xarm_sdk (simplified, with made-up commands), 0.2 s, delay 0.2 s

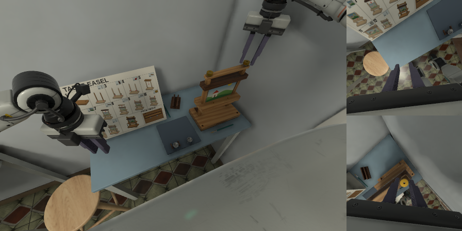R 509 -538 1040, 0 0 -100, -73 -68 0, 33. L 401 129 927, 0 0 -100, -38 -92 0, 30. Base. Head -23 53. Camera 139 -29 1352, 56 -24 -80, -39 -92 0
right.set_servo_cartesian([509.5, -537.9, 1039.8, 179.8, -0.2, -46.8])
right.set_gripper_position(221)
left.set_servo_cartesian([401.0, 129.4, 926.7, -179.9, 0.0, -22.5])
left.set_gripper_position(200)
base.move(0.0, 0.0, 0.0)
head.move(-22.9, 52.7)

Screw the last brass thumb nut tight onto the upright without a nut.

right.set_servo_cartesian([509.5, -537.9, 1034.9, 179.8, -0.2, -24.4])
